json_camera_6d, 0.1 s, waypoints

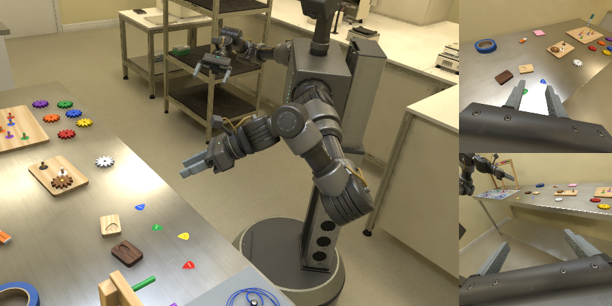R -79 -295 1599, -27 76 -59, -96 -25 12, 110. L -107 38 1013, -88 41 25, 5 -44 89, 41. Camera 763, 8 -84 -54
{"right": {"position": [-0.079, -0.295, 1.599], "rotation": [0.054, -0.599, -0.799, -0.961, -0.248, 0.122], "gripper": 0.110}, "left": {"position": [-0.107, 0.038, 1.013], "rotation": [-0.476, -0.798, -0.370, 0.049, -0.444, 0.895], "gripper": 0.041}}

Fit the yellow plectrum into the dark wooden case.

{"right": {"position": [-0.080, -0.294, 1.599], "rotation": [0.054, -0.599, -0.799, -0.961, -0.248, 0.122], "gripper": 0.110}, "left": {"position": [-0.107, 0.080, 1.011], "rotation": [-0.550, -0.709, -0.441, -0.089, -0.475, 0.875], "gripper": 0.041}}
